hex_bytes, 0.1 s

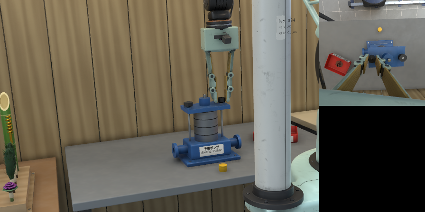R 202 309 1539, 0 100 0, -100 0 -8, 28. Camera 536, -1 21 98, 100 6 0

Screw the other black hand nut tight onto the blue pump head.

8008008008017FE9F3E4B
